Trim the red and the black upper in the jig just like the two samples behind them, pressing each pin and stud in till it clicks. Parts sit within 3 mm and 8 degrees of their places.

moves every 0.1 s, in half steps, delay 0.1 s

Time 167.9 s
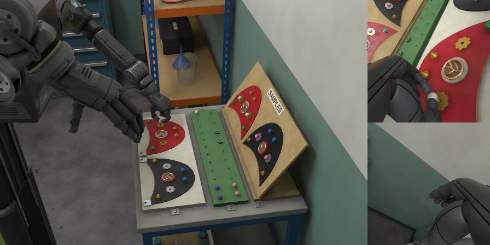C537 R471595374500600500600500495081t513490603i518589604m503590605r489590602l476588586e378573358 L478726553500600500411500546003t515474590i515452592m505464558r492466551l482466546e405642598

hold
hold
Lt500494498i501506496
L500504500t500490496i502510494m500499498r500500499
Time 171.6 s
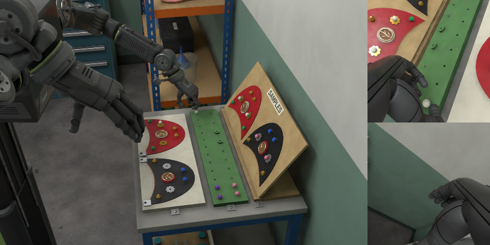C537 R471595375500600500600500495081t513490603i518589604m503590605r489590602l476588586e378573358 L507722569500600500411500546018t514482590i514439592m505463563r491466555l482467550e423646593

L523526511
hold
hold
L497500501500500500500
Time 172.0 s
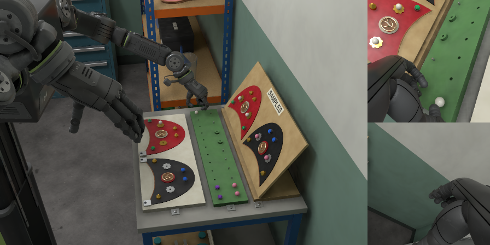C537 R471595374500600500600500495081t513490603i518589604m503590605r489590602l476588586e378573358 L512726571500600500411500546018t514482590i514439592m505463563r491466555l482467550e425650590

hold
hold
hold
L497510501t500495500i500505500
L497520501
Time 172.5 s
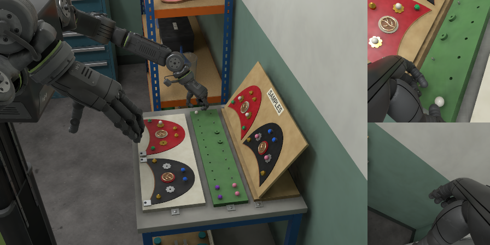C537 R471595374500600500600500495081t513490603i518589604m503590605r489590602l476588586e378573358 L511726571500600500411500546018t514482590i514440592m505463563r491466555l482467550e426650590

L497524501i501505500
L498522499t500498500i501505500
L498514499i501505500
Lt500498500i500505500
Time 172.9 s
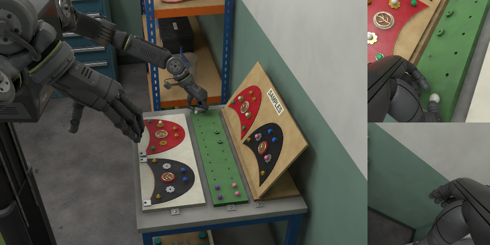C537 R471595374500600500600500495081t513490603i518589604m503590605r489590602l476588586e378573358 L511730572500600500411500546009t514477590i515447592m505463563r491466555l482467550e426652588

Lt500497500i500505500
Lt500496500i500505500
Lt500496500i501505500
Lt500501499i500501499
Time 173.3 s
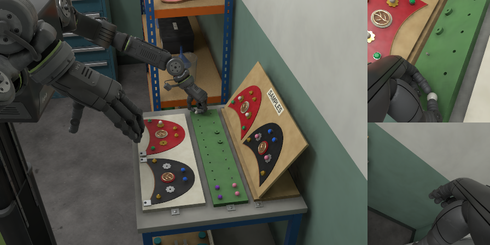C537 R471595374500600500600500495081t513490603i518589604m503590605r489590602l476588586e378573358 L511730572500600500411500546004t514474591i515452592m506463563r491466555l482467550e426652588

Lt501499499i501503498m500500498r500500499l500500499
Lm500500497r500500498l500500498
L500496500t500497499r500500497l501500498
L498490499m500500497l501499498
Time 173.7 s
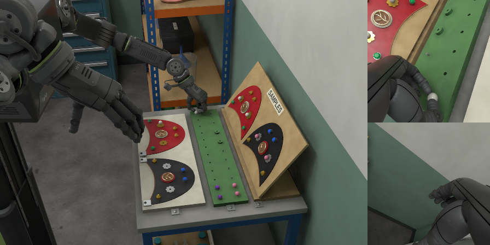C537 R471595374500600500600500495081t513490603i518589604m503590605r489590602l476588586e378573358 L511730572500600500411500546004t515475591i516453592m506463560r492466553l482467548e426652588

L497484501r500499498
L497478501l500499499
L497474501
L496470498
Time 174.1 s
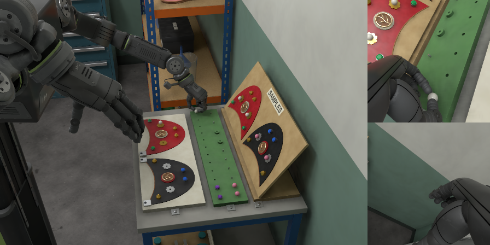C537 R471595374500600500600500495081t513490603i518589604m503590605r489590602l476588586e378573358 L511728572500600500411500546004t515474591i516453592m506463558r492465552l482466547e426650590

L491466487
L480462472
L461470443
L442482418
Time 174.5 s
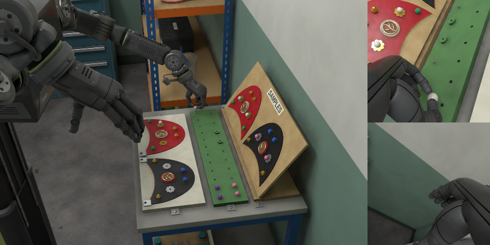C537 R471595375500600500600500495081t513490603i518589604m503590605r489590602l476588586e378573358 L510722569500600500411500546004t515474591i516453592m506463558r492465552l482466547e423646593

L428492398
L421496388
L419498384
L419498384
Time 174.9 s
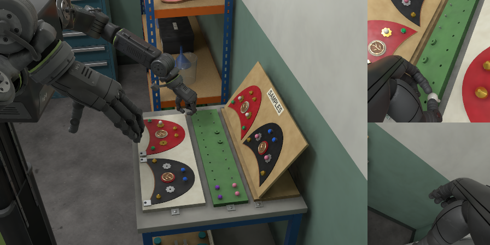C537 R471595374500600500600500495081t513490603i518589604m503590605r489590602l476588586e378573358 L498721552500600500411500546004t515474591i516453592m506463558r492465552l482466547e416647594

L421500388
L428502398
L444512419
L461520443
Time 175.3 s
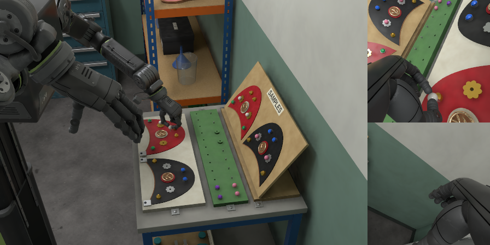C537 R471595374500600500600500495081t513490603i518589604m503590605r489590602l476588586e378573358 L485721533500600500411500546004t515474591i516453592m506463558r492465552l482466547e409655589

L477520469
hold
hold
hold
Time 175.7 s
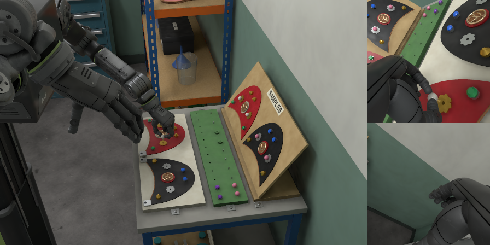C537 R471595374500600500600500495081t513490603i518589604m503590605r489590602l476588586e378573358 L481724527500600500411500546004t515474591i516453592m506463558r492465552l482466547e408659587

hold
L497504501
L497508501
L497510501
L497508501
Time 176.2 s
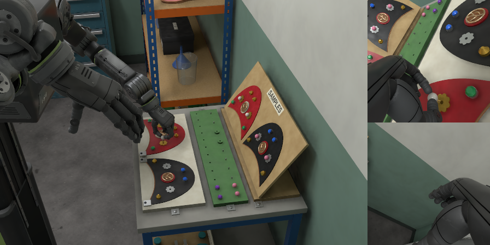C537 R471595374500600500600500495081t513490603i518589604m503590605r489590602l476588586e378573358 L481725527500600500411500546004t515474591i516453592m506463558r492465552l482466547e407659587

L497508501
L497508501
hold
hold
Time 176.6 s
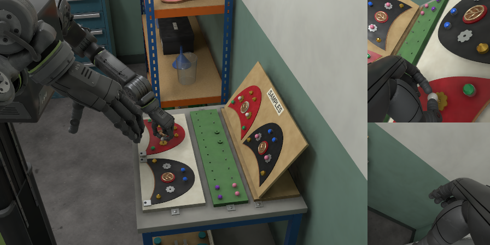C537 R471595374500600500600500495081t513490603i518589604m503590605r489590602l476588586e378573358 L481726527500600500411500546004t515474591i516453592m506463558r492465552l482466547e407659586

hold
L500502500t501494497i500505498
L500504500t501489495i501509495m500500498r500500498l500500499
Lt502487493i502512493l500500498
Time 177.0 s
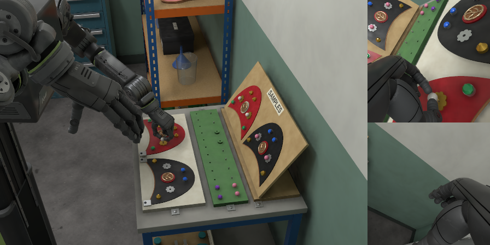C537 R471595374500600500600500495081t513490603i518589604m503590605r489590602l476588586e378573358 L481727527500600500411500546003t515474590i515452592m506463557r492465551l482466546e407660586

L500504500m500500497r500500498
Lt502486493i503513492r500499498l500499498
L499506502m500500498
L499506502t501487494m500499498r500499498l500499498
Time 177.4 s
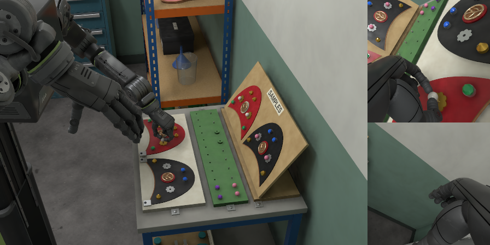C537 R471595374500600500600500495081t513490603i518589604m503590605r489590602l476588586e378573358 L481727527500600500411500546003t515474590i516452592m506463555r492465549l482465544e408660586

hold
L499508502
hold
L499508502
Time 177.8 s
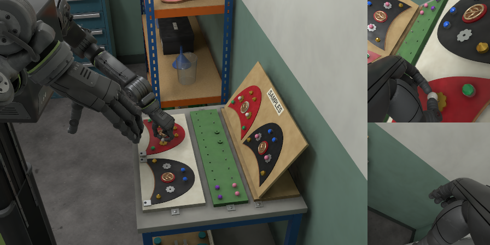C537 R471595374500600500600500495081t513490603i518589604m503590605r489590602l476588586e378573358 L481727527500600500411500546004t515474590i515452592m506462553r492464547l481465543e408660586

hold
hold
L499502502
hold
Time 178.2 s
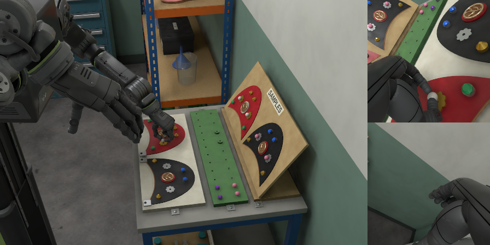C537 R471595374500600500600500495081t513490603i518589604m503590605r489590602l476588586e378573358 L481727527500600500411500546004t515474590i515452592m506462553r492464547l481465543e408660585

hold
L499500502t501490496i502510494
Lt500496499i501504499
Lt500501500i500499500
Lt500502500
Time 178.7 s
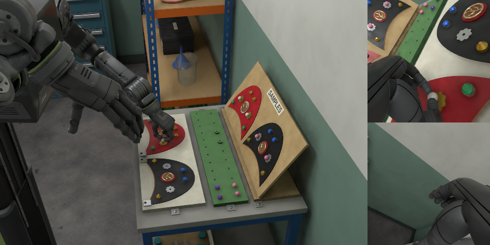C537 R471595374500600500600500495081t513490603i518589604m503590605r489590602l476588586e378573358 L481727527500600500411500546004t515474590i515452592m506462553r492464547l481465543e408660586

Lt500503500i500497500
Lt500503500i499497500
L497498501t500505500i499493500m500500501r500501501l500501501
L497494501t499508500i499489499m500501505r500501504
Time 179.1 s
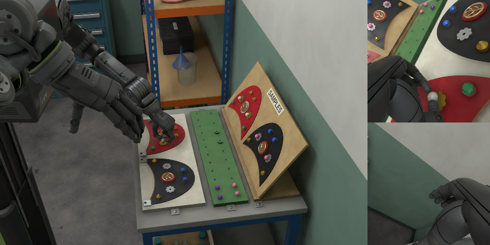C537 R471595374500600500600500495081t513490603i518589604m503590605r489590602l476588586e378573358 L481728527500600500411500546010t515478590i515448592m506462553r492464547l481465543e408660585

L497486501t499505500m500502506r500501503l501502504
L500478500t499501500m500501506r500501506l501501503
L508470493500502500500m500500504l501501505
L518466482500506500500m500499503
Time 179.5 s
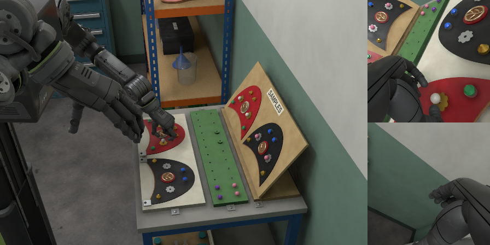C537 R471595374500600500600500495081t513490603i518589604m503590605r489590602l476588586e378573358 L481724527500600500411500546018t514482590i514439591m506464560r492466554l482467547e408659586

L539472461500508500500r500500502l500500503
L559482442500510500500
L578490427500510500500
L587494418500510500500
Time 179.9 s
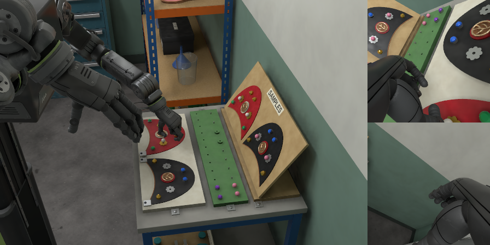C537 R471595374500600500600500495081t513490603i518589604m503590605r489590602l476588586e378573358 L490721519500600500414499551018t514482590i514439591m506463562r492466555l482467550e417664581

L589496414498510499500
L589496414499510497500
L589496414499510497500
L589496414501510498500
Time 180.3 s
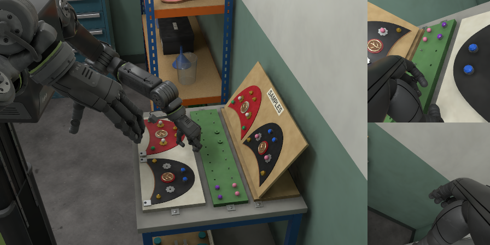C537 R471595374500600500600500495081t513490603i518589604m503590605r489590602l476588586e378573358 L506721504500600500417500556018t514482590i514439591m506463562r492466556l482467550e432670567

L589498414500510500500
L589498414500510500500
L591498415499510497500
L589498414499510497500
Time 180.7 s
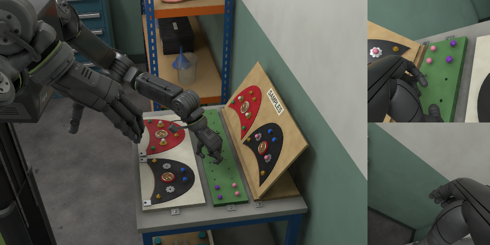C537 R471595374500600500600500494081t513490603i518589604m503590605r489590602l476588586e378573358 L524721487499600500421499562018t514482590i514439591m506463562r492466556l482467550e447670551

L583502421499508497500
L575510430498508499500
L556522449499508497500
L536530468501508498500
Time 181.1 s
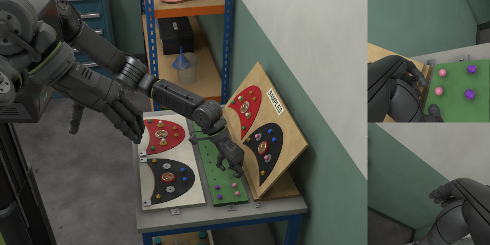C537 R471595374500600500600500494081t513490603i518589604m503590605r489590602l476588586e378573358 L536723475499600500425500566018t514482590i514439591m506463562r492466556l482467550e459664534

L516524486501506498500
hold
L499504502
hold
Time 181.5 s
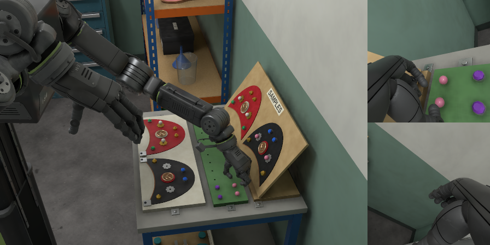C537 R471595374500600500600500495081t513490603i518589604m503590605r489590602l476588586e378573358 L538726474500600500426500568018t514482590i514439591m506463562r492466556l482467550e461663529

hold
hold
L497510501t500495500i500505500
L496520503
L496526503i500505500
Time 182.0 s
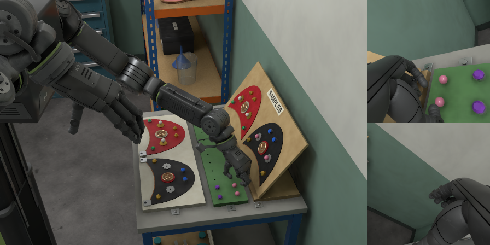C537 R471595374500600500600500495081t513490603i518589604m503590605r489590602l476588586e378573358 L538727474500600500426500568014t514479590i514441591m506463562r492466556l482467550e461663528

L498522504i501505500
Li500505500
Lt501498500i501505500
L497500501t501497500i501505500
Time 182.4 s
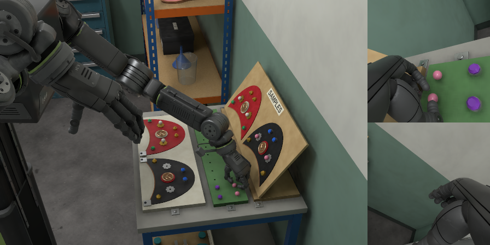C537 R471595374500600500600500495081t513490603i518589604m503590605r489590602l476588586e378573358 L538730474500600500426500568008t514476590i515448591m506463562r492466556l482467550e461663526

Lt500497500i500505500
Lt500497500i500505500
Lt500501500i501505500
L498500504t500499499i500502499r500500499
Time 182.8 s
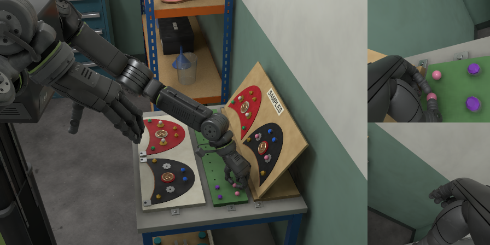C537 R471595374500600500600500495081t513490603i518589604m503590605r489590602l476588586e378573358 L538730474500600500426500568004t514474591i515452592m506463562r492466556l482467550e461663526

Lt500498498m500500498r500500498l500500498
L498496504m500500497r500500497
L499490502t500498499
L497484501m500500498r500500498l500500498
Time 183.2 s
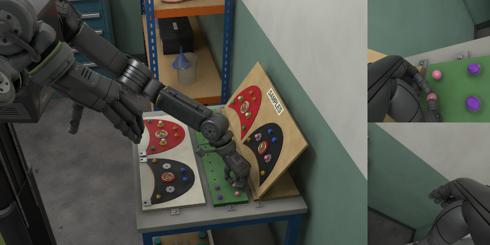C537 R471595374500600500600500495081t513490603i518589604m503590605r489590602l476588586e378573358 L538730474500600500426500567004t515474590i515452592m506463560r492466553l482467548e461663526

L497478501
L496472503t500497499i500504498m500500499r500499499
L496468503
L485464508
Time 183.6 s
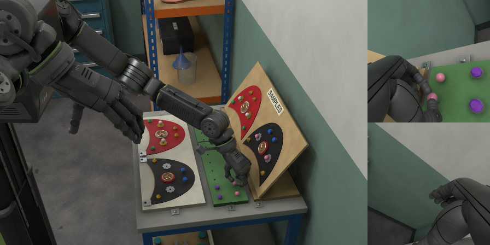C537 R471595374500600500600500495081t513490603i518589604m503590605r489590602l476588586e378573358 L538726474500600500426500568004t515474590i515452592m506463558r492466551l482467547e461663529

L471464513
L446472525
L420482536
L399492546
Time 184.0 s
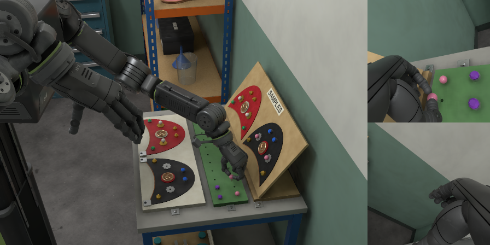C537 R471595374500600500600500495081t513490603i518589604m503590605r489590602l476588586e378573358 L530721477500600500426500567004t515474591i515452592m506463558r492465551l482467547e455667539

L388496552
L382498554
L381500553
L381500553
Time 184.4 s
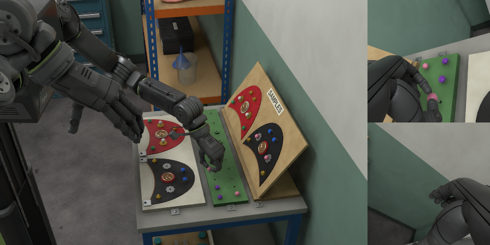C537 R471595374500600500600500495081t513490603i518589604m503590605r489590602l476588586e378573358 L514720485501600500426500567004t515474591i515452592m506463558r492465551l482467547e441672554

L381502553
L386502551
L397506547e428486569
L420514536
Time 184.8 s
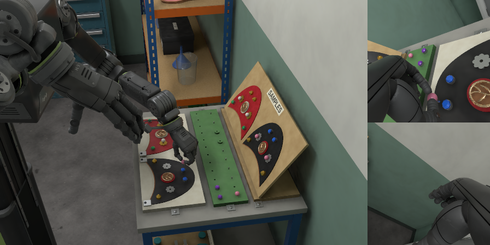C537 R471595374500600500600500495081t513490603i518589604m503590605r489590602l476588586e378573358 L492721494501600500426500567004t515474591i515452592m506463558r492465551l482467547e427672567

L444522524
L469520514
hold
hold
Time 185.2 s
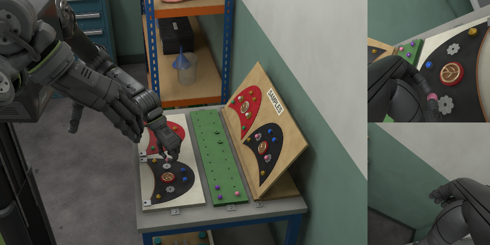C537 R471595374500600500600500495081t513490603i518589604m503590605r489590602l476588586e378573358 L485724497500600500426500567004t515474591i515452592m506463558r492465551l482467547e421671571

hold
hold
L497504501
L497508501
L497512501
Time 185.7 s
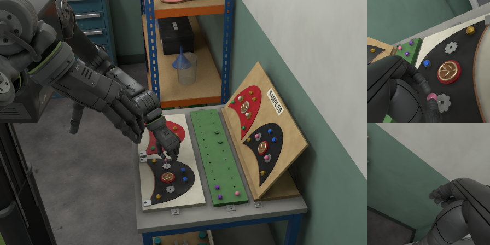C537 R471595374500600500600500495081t513490603i518589604m503590605r489590602l476588586e378573358 L485724497500600500426500567004t515474591i515452592m506463558r492465551l482467547e421671571

L499510502
L499508502
L497506501
L497504501
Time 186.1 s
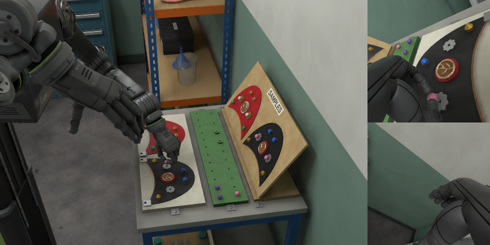C537 R471595374500600500600500495081t513490603i518589604m503590605r489590602l476588586e378573358 L485726497500600500426500567004t515474591i515452592m506463558r492465551l482467547e421671570

hold
hold
L497502501t501495498i501504498
L497504501t501491496i502508496m500500499r500500499l501499499
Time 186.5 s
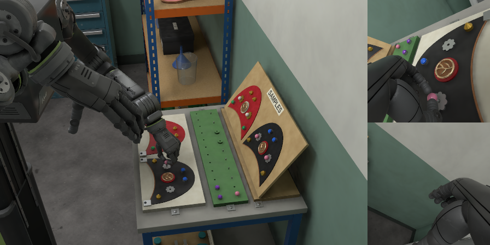C537 R471595374500600500600500495081t513490603i518589604m503590605r489590602l476588586e378573358 L485726497500600500426500567004t515474591i515452592m506463558r492465551l482467547e421671570

Lt501487494i502512494m500500498r500500498
L499504502t501486493i502512493m500500497l500499498
L499504502t502486493r500500498
L499506502i501512492m500500498r499500498l500500498
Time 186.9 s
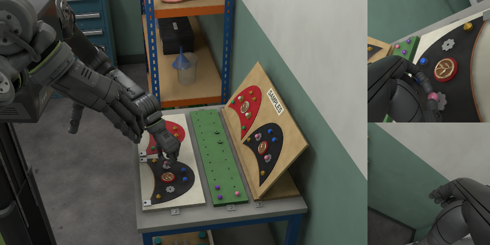C537 R471595374500600500600500495081t513490603i518589604m503590605r489590602l476588586e378573358 L485727497500600500426500567004t514474591i516453592m506463555r492465550l482466545e421672570

Lm500500498l500499498
L499508502
Lm500499499r500499499
L497510501
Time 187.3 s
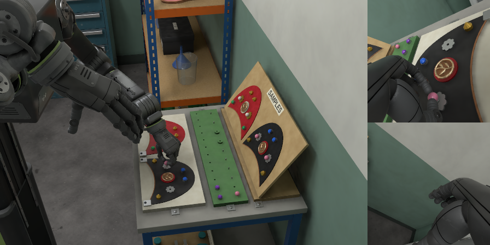C537 R471595374500600500600500495081t513490603i518589604m503590605r489590602l476588586e378573358 L485727497500600500426500567004t515474590i516453592m506463553r491465548l482465543e421672570

hold
hold
L499504502
L499502502
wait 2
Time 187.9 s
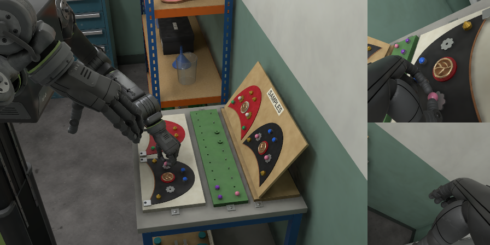C537 R471595374500600500600500495081t513490603i518589604m503590605r489590602l476588586e378573358 L485727497500600500426500567004t515474590i516453592m506462553r491464547l482465543e421672570

L499500502t501489496i501510495
Lt500496499i500503499
Lt500501500i500499500
Lt500502500
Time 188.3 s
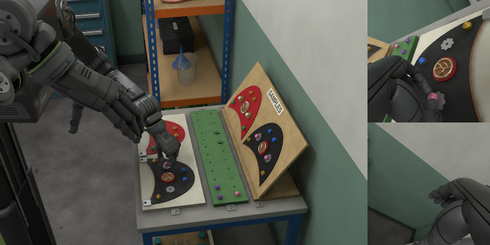C537 R471595374500600500600500495081t513490603i518589604m503590605r489590602l476588586e378573358 L485727497500600500426500567005t515475591i516453592m506462553r491464547l482465543e421672570

Lt500503500i500497500
Lt500503500i500497500
L497498501t500505500i500492500m500501502r500500501l500500501
L497494501t499507500i499489500m500501505l500501503
L497486501t499504500i498491500r500501505l501503503
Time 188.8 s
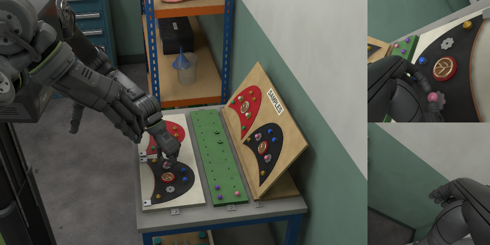C537 R471595374500600500600500495081t513490603i518589604m503590605r489590602l476588586e378573358 L485728497500600500426500568013t515480591i516446592m506463554r491465548l481465543e421672570

L499478502m499500505r500501503l500501503
L511468496t500499500m499500505
L527464486r500500502l500500501
L555472469l501500501
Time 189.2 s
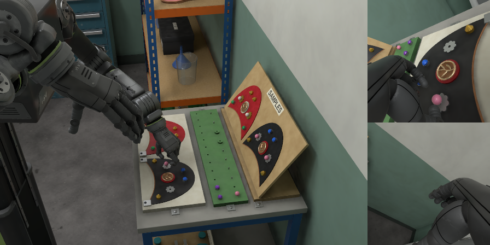C537 R471595374500600500600500495081t513490603i518589604m503590605r489590602l476588586e378573358 L487723496500600500426500567018t514482591i514439592m505463562r492466552l481466547e423671570

L582482451l501500501
L601490438r500500502l500500501
L610494434l500500501
L616496432l500500501
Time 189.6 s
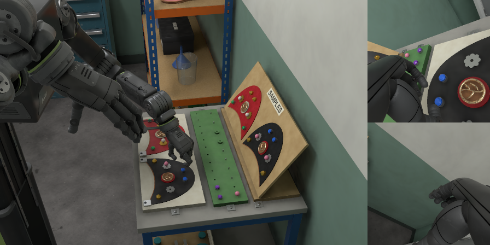C537 R471595374500600500600500494081t513490603i518589604m503590605r489590602l476588586e378573358 L502721487499600500426499568018t514482591i514439592m505463562r492466554l482467548e436673558

L616496432r500500501l500500501
L616496432
L616498432r500501501
L612502435l501500501
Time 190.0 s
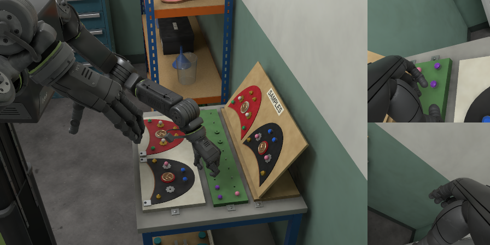C537 R471595374500600500600500495081t513490603i518589604m503590605r489590602l476588586e378573358 L520721476499600500426499568018t514482591i514439592m505463562r492466555l482467549e451670541

L603508439
L577520456
L550530471
L524526487
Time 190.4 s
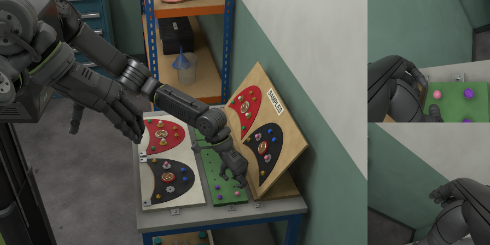C537 R471595374500600500600500495081t513490603i518589604m503590605r489590602l476588586e378573358 L537723466499600500426499568018t514482591i514439592m505463562r492467556l482467550e462661523

hold
hold
hold
hold
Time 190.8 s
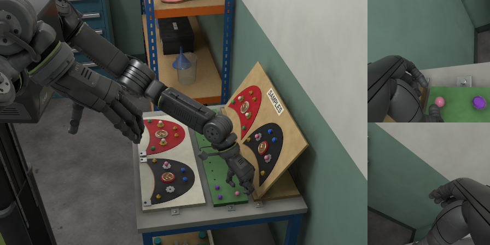C537 R471595374500600500600500495081t513490603i518589604m503590605r489590602l476588586e378573358 L539726465500600500426500568018t514482591i514439592m505463562r492467556l482467550e463660520

hold
L497508501t500495500i500505500
L495518502
L495522502i501505500
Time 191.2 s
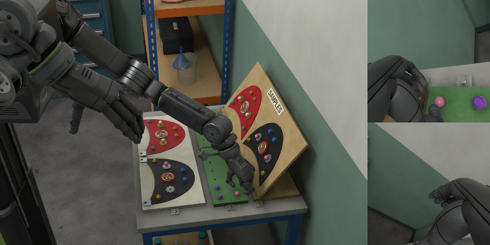C537 R471595374500600500600500495081t513490603i518589604m503590605r489590602l476588586e378573358 L539727465500600500426500568014t514480591i514442592m505463562r492467556l482467550e463660519

L496520503i501505500
L498514504i501505500e507490490
Lt500498500i500505500e508490497
Lt500497500i500506500
